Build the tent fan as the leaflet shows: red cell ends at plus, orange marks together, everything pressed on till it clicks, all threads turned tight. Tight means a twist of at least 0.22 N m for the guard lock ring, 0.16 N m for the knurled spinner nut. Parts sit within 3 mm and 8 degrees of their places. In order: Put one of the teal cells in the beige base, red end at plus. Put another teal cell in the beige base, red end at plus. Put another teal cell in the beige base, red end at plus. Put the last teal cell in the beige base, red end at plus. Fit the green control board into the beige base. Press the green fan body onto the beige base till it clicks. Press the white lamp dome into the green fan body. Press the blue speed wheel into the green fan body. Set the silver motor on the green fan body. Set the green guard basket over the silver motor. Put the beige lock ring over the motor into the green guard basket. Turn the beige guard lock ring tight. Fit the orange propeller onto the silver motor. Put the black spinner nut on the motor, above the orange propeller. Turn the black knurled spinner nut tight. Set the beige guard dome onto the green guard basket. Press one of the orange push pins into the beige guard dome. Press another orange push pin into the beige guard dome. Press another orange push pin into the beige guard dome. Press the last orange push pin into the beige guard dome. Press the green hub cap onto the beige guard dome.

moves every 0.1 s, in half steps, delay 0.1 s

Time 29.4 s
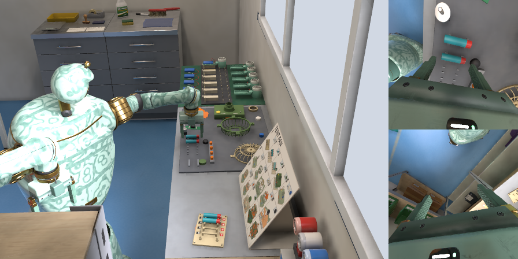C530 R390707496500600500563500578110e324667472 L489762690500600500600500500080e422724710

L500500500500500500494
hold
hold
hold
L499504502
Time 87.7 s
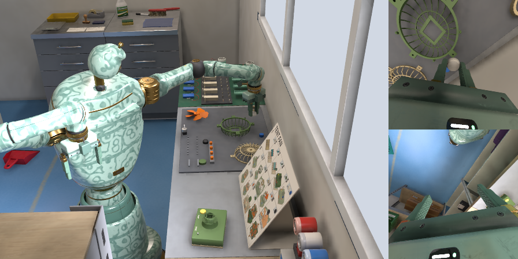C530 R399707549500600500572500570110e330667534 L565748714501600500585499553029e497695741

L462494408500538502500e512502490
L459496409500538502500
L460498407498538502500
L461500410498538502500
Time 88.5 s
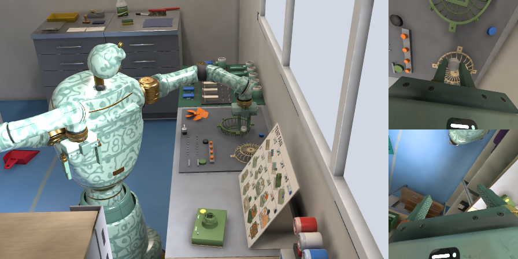C530 R399707549500600500572500570110e330667534 L548747675500600500600500499029e504696733

L461500410500538502500e531500451
L463502412498536502500e530498446
L463500412498536500500
L461502412500538500500
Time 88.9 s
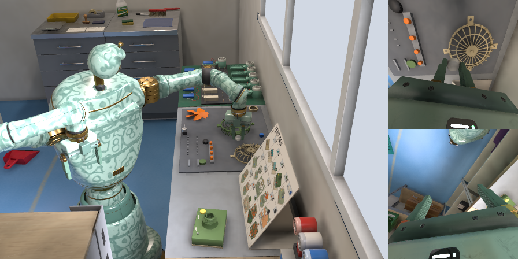C530 R399707549500600500572500570110e330667534 L540747656500600500596500471029e511697722

L461502410500538500500
L463504410500536500500
L463504412498536500500
L461504412498538500500
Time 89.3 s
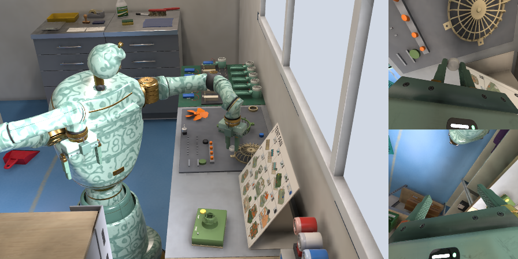C530 R399707549500600500572500570110e330667534 L532748636500600501584500445029e517698706

L461504412500538500500
L463504412500536500500
L463504412498536500500
L463504412498538500500
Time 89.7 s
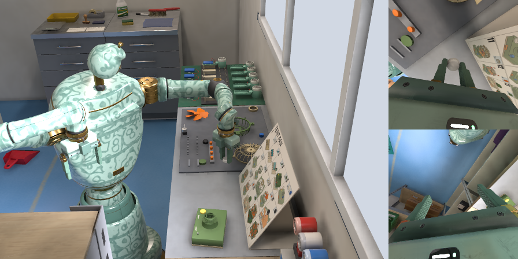C530 R399707549500600500572500570110e330667534 L524749617500600501565501424029e520700688

L461504412500538500500
L461506412500536500500
L463506412498536500500
L463506412498536500500
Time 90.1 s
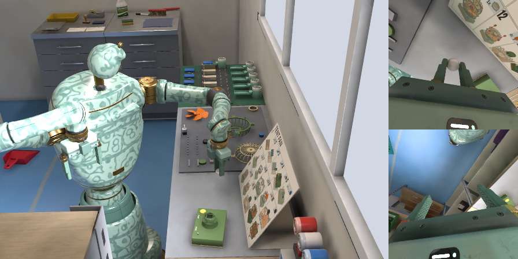C530 R399707549500600500572500570110e330667534 L516750597500600501541501409029e518702669

L463506412498536500500
L463506412498538500500
L463506412498538498500
L463508414498536498500
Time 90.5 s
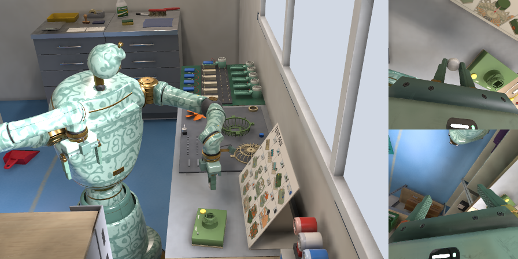C530 R399707549500600500572500570110e330667534 L508752578500600500514500401029e511704650

L466512417500534498500
L472516428500530500500
L480518452498520500500
L492518478496510497500
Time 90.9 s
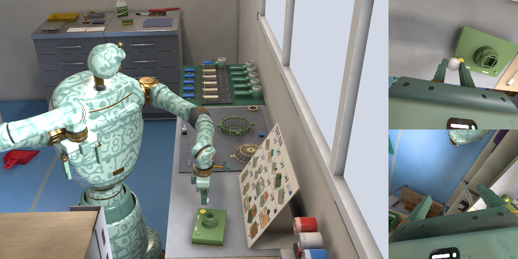C530 R399707549500600500572500570110e330667534 L500755560500600501489501401029e497706632

L499512492
L500506498500500500500
hold
hold
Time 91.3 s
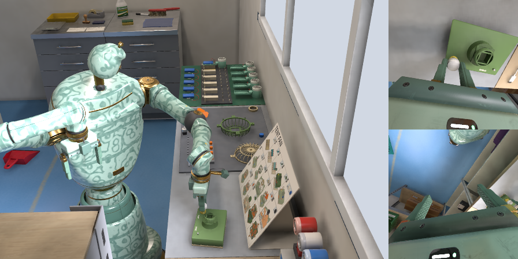C530 R399707549500600500572500570110e330667534 L499758557500600500484500401029e494707629

hold
L500508500
L500518500
L500522500
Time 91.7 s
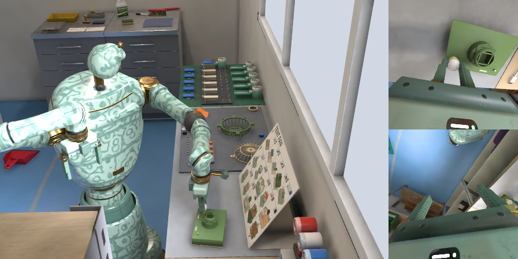C530 R399707549500600500572500570110e330667534 L499759557500600500484500401029e494708629

L500520502498500500500
L500512502
hold
hold
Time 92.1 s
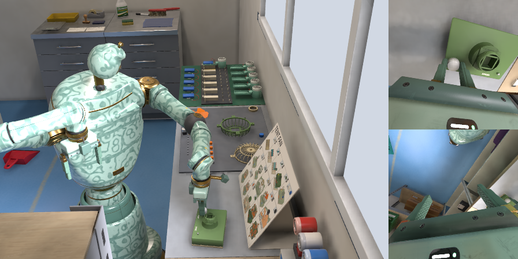C530 R399707549500600500572500570110e330667534 L499763557500600500484500401029e494710629

L500504500
L500510498
L501516496
L501520496
L503522496
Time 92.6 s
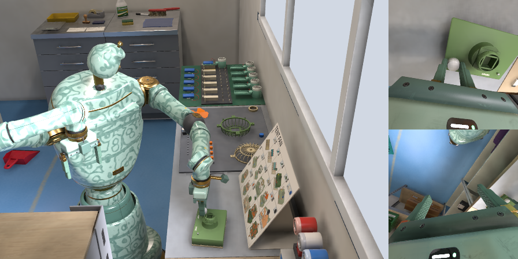C530 R399707550500600500572500570110e330667534 L499763557501600500484500401029e493710629

L503518496
L502512498
L502506498
L500498500
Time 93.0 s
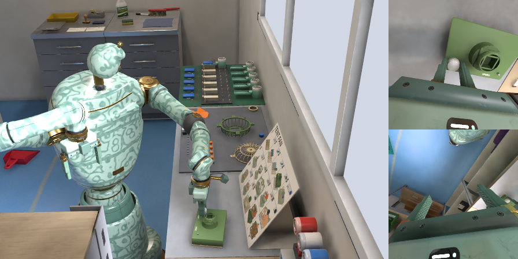C530 R399707550500600500572500570110e330667534 L499763557500600500484500401029e493711629

L500492500
L500490500
hold
hold
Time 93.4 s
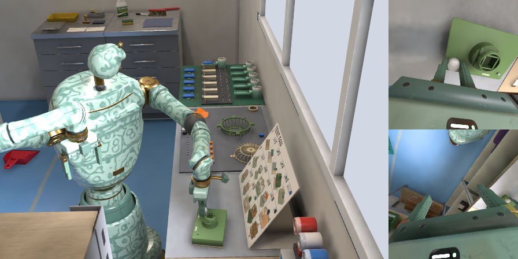C530 R399707549500600500572500570110e330667534 L499762557500600500484500401029e494710629

hold
L500494502498500500511
hold
hold
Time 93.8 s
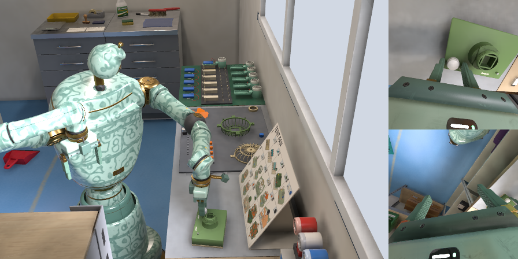C530 R399707549500600500572500570110e330667534 L499762557500600500484500401040e494710629

hold
L498494500
L498478500
L504460511500498500500
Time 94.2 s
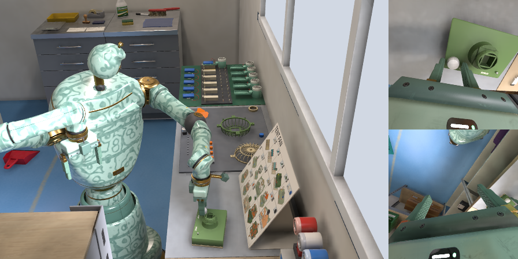C530 R399707549500600500572500570110e330667534 L499761557500600499484499401040e494710629

L516446533500492500500
L530448558500482500500
L542466581502472500500e564478574
L550482596502468502500e565484589
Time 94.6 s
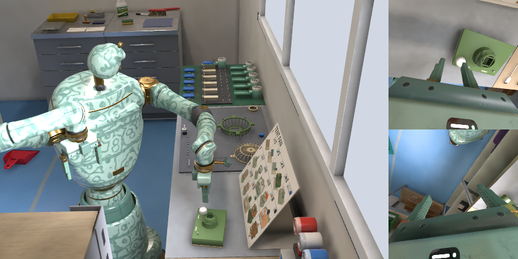C530 R399707549500600500572500570110e330667534 L503750565501600499493499400040e501705636

L553492601502466502500e559488600
L553494603500466500500e549492598
L553496603502466500500
L553498601502464502500
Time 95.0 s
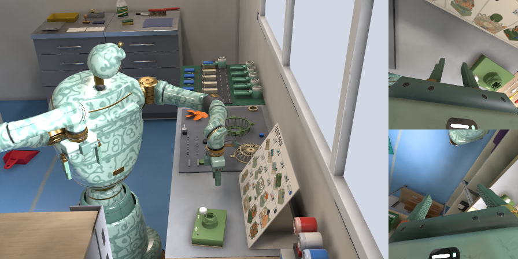C530 R399707549500600500572500570110e330667534 L515748587501600499518499402040e514703656

L553500601502464502500
L553500603502466500500
L553500603500466500500
L553502601500466500500
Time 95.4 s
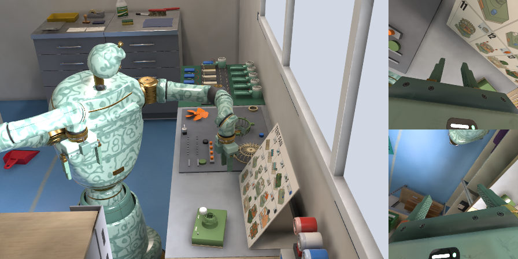C530 R399707549500600500572500570110e330667534 L526748608501600500543499410040e519701677

L553502601502466500500
L553504601502466500500
L551506601502466500500
L551506601500466500500
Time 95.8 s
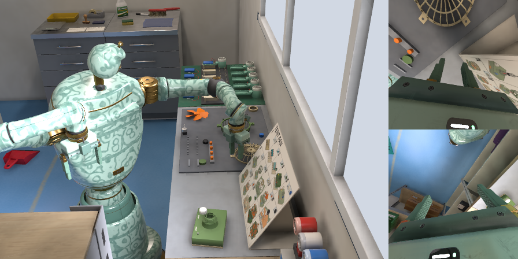C530 R399707549500600500572500570110e330667534 L538749630501600500565499424040e519701698

L553506599500466500500
L553508599500466500500
L551510599500466500500
L551510599502466500500
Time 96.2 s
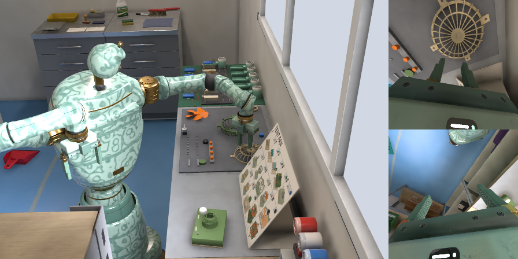C530 R399707549500600500572500570110e330667534 L549751651500600499582499443040e515700714

L551512599502466500500
L551514599500466500500
L551514599500466498500
L549514598500466498500
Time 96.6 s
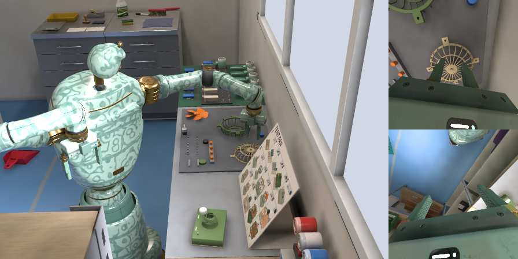C530 R399707549500600500572500570110e330667534 L560754673500600500594500466040e510699724

L549516598500466500500
L548522594500468500500
L546530585502470498500
L535530565502476498500
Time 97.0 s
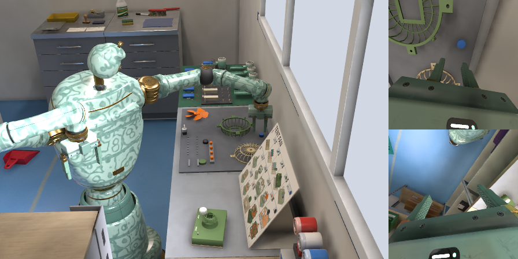C530 R399707549500600500572500570110e330667534 L571758694500600499600500490040e508699728

L518528536500486498500
L506520513
L501510504
L500504500500500500500
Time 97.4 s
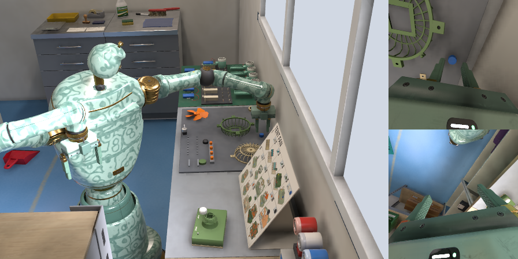C530 R399707549500600500572500570110e330667534 L575764701500600500600500499040e508700728

hold
hold
hold
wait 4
L498510500
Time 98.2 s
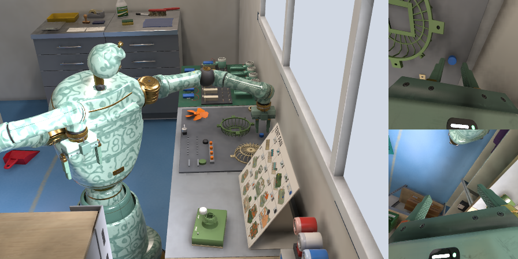C530 R399707549500600500572500570110e330667534 L575764701500600500600500500040e508700727

L496522499
L496528499
L496526499
L498516500502500500500
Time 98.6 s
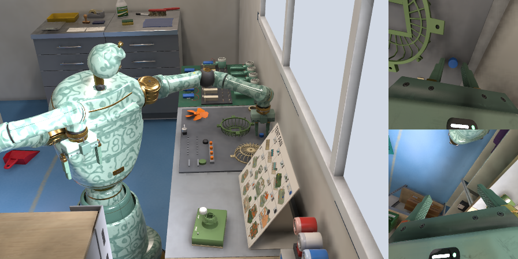C530 R399707549500600500572500570110e330667534 L574769700500600500600500500040e508701727

hold
L500500502500500500500
L500498502
L500498502500500500460
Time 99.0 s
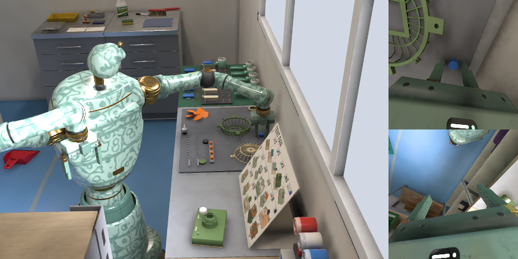C530 R399707549500600500572500570110e330667534 L574770700500600500600500500040e508702727

hold
hold
hold
L498498500
L498486500
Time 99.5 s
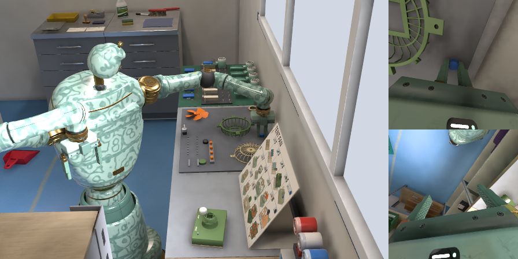C530 R399707549500600500572500570110e330667534 L574770700500600500600500500021e508702727

L498474498
L487458479
L473448457500504500500
L460450438500506500500
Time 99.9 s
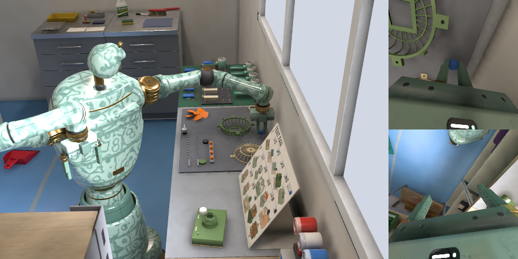C530 R399707549500600500572500570110e330667534 L573764697500600500600500499021e508701728

L455456425500506502500
L450462418500506502500
L448468414498508502500
L448472414498508500500
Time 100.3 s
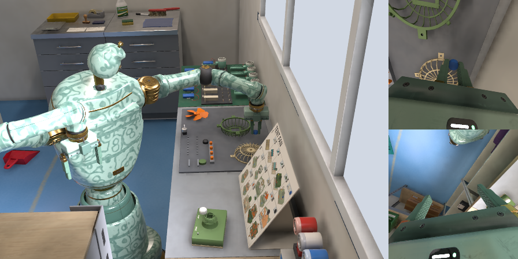C530 R399707549500600500572500570110e330667534 L563754681500600501600500494021e507699728

L446478413500506502500e514496476
L447482411500506502500
L447484411500508500500
L446490413500508500500
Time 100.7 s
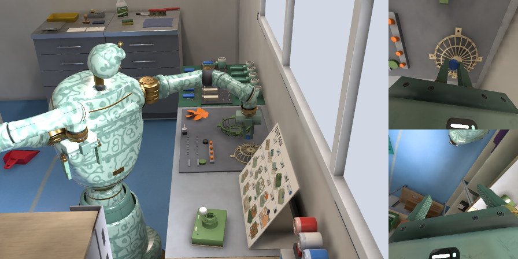C530 R399707549500600500572500570110e330667534 L551750662500600500599500489021e510699723

L446492413498508502500
L445496413498508502500
L445500413500506500500
L446504413500506500500
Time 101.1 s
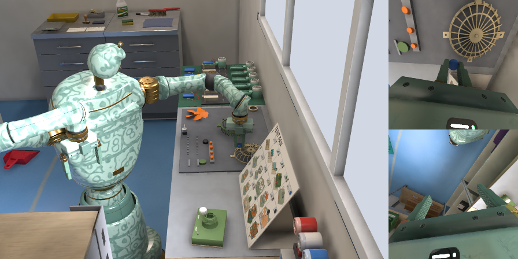C530 R399707549500600500572500570110e330667534 L540749643500600500599500483021e515700713

L448504414498508500500
L450506418498508500500
L454508429500506502500e509498437
L468506450
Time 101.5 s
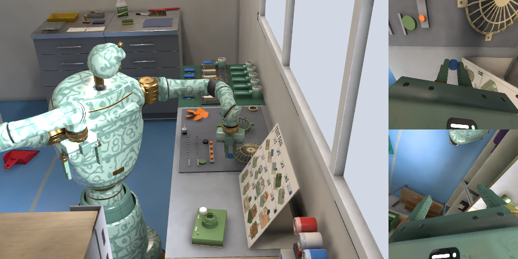C530 R399707549500600500572500570110e330667534 L529750625500600500598500478021e519701698

L481502468
L490500486498500500500
hold
hold
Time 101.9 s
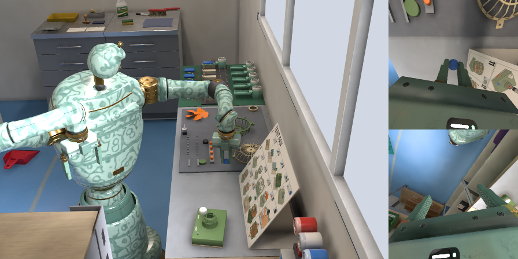C530 R399707549500600500572500570110e330667534 L525751619500600500597500477021e520700691

hold
hold
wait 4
L500500502 B501497502
B504490507
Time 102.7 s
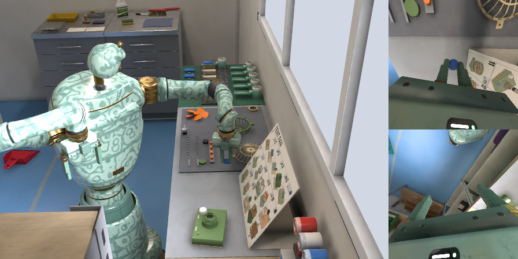C530 R399707549500600500572500570110e330667534 L525751619500600500597500477021e520700691

B509479515
B514469522
L499498496 B518460528
B521453533
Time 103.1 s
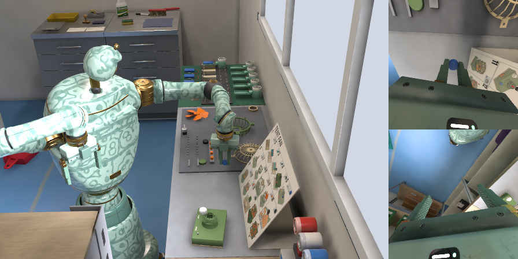C530 R401707540500600500568500573110e332667524 L523751616500600500598500482021e515701688

B523449536
B524447537
B524448537
B523451535
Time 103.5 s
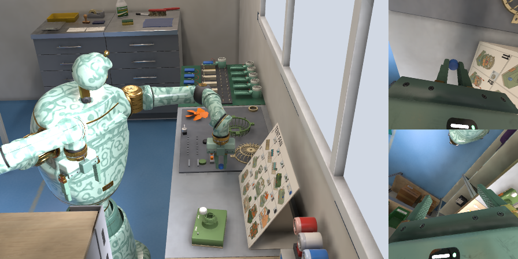C530 R405707520500600500560500580110e339667497 L519751609500600500600500493021e503701680

B520456531
B516463525
B512473519
B507484511
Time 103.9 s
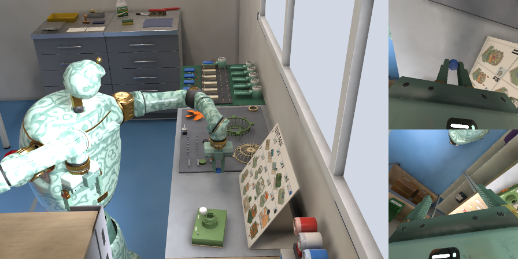C530 R411707504500600500552500585110e347667474 L516751602500600500600500502021e493701672

hold
hold
hold
hold
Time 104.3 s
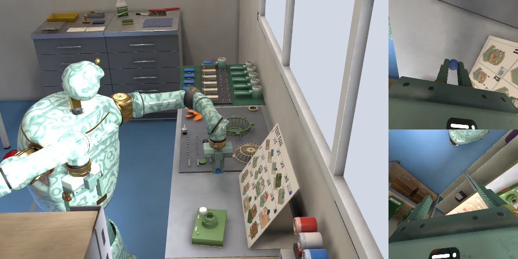C530 R412707502500600500551500586110e349667469 L515751602500600500600500503021e491700670

hold
hold
hold
L497488496
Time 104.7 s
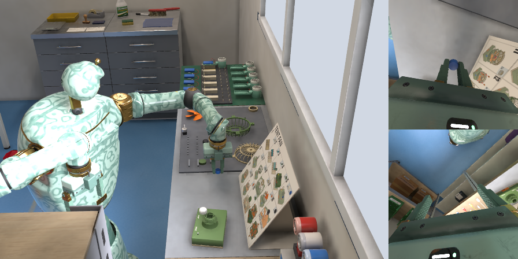C530 R412707502500600500551500586110e349667469 L516751602500600500600500503021e491701670

L494476489500502500500
L485470466500504500500
L476468442500504500500
L468472423500504500500
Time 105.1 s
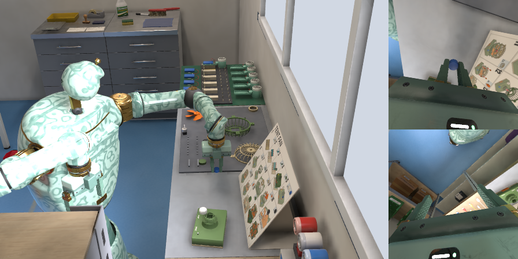C530 R412707502500600500551500586110e349667469 L513746597500600500600500501021e492698667

L462480412500506500500
L462486407500508500500
L463490405498506499500
L465494404498506499500
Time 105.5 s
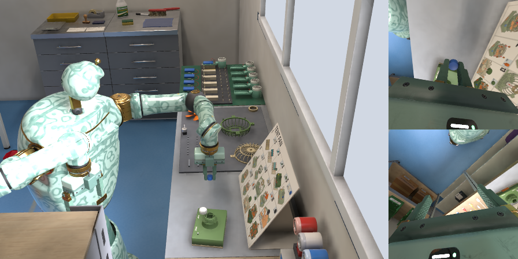C530 R412707502500600500551500586110e349667469 L506742577500600501600501497021e495695651

L470494404498506499500
L472494403498506499500
L475496402498506499500
L478500401498506499500
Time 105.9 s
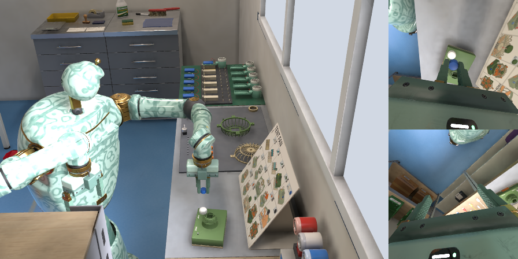C530 R412707502500600500551500586110e349667469 L499741556499600500600501492021e494693631

L481506403498508499500
L482520406499508497500
L483534413499506497500
L488552435498506499500
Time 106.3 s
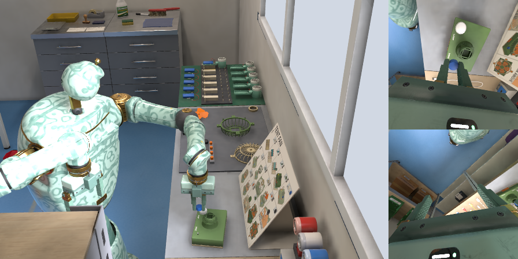C530 R412707502500600500551500586110e349667469 L495744535500600501599500487021e487694609

L493564459
L500554482498502499500
L502534496
L499516502
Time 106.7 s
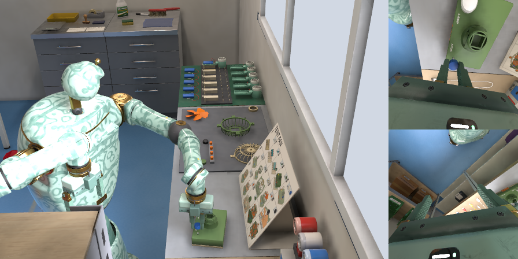C530 R412707502500600500551500586110e349667469 L494756527500600500599500485021e480701598

L499506502
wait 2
L499500502
hold
L499502502
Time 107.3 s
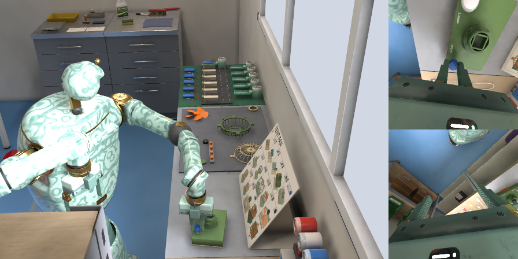C530 R412707502500600500551500586110e349667469 L494757528500600500599500485021e480703599

L500510500
L500518500
L498520499
L500518500
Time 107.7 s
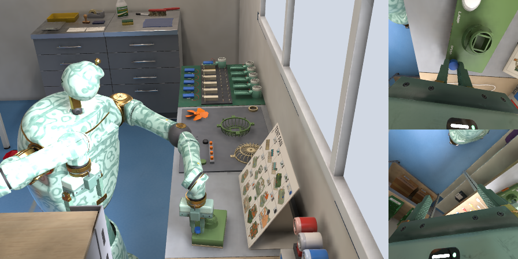C530 R412707502500600500551500586110e349667469 L494760528500600500599500485021e480704598

L499512502
hold
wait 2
L501504503
L501512503
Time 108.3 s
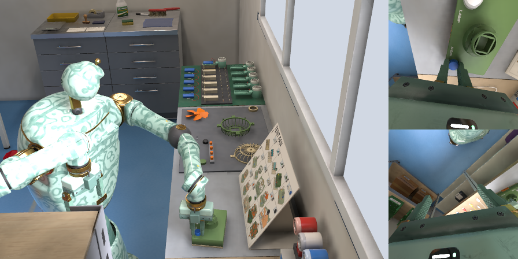C530 R412707502500600500551500586110e349667469 L494762527500600500599500485021e480706598

L502518505
L504522506
L504524506
hold
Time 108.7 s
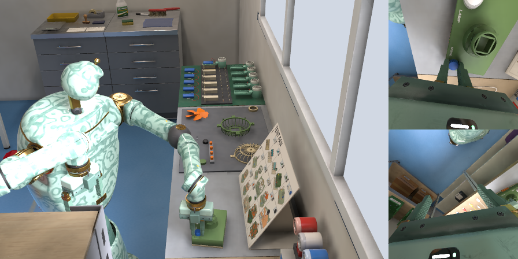C530 R411707502500600500551500586110e349667469 L494763528500600499599500485021e480706599

L502514505
L500508504
L501500503
L499494502
